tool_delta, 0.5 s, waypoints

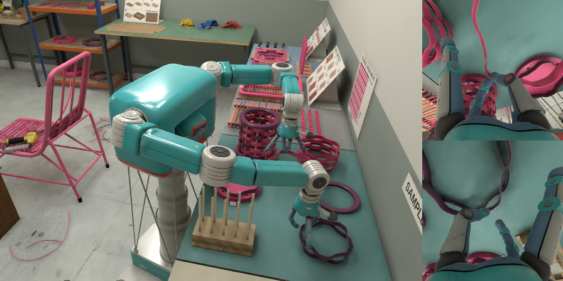R 312 809 742, 0 100 1, -100 0 5, 19, tips 0 -16 123, 96 0 108, 0 16 123, -96 0 108. L 313 743 1083, 0 100 0, 9 0 -100, 0, tips 0 3 122, 80 0 120, 0 -6 122, -81 0 120. Base. Camera 880, 1 54 84, 100 -2 0

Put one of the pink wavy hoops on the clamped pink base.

R500500500500500500499i500500500m500500500r500500500 L364491530499500525500t500474477i504500497m500536463r496500497 B500500500
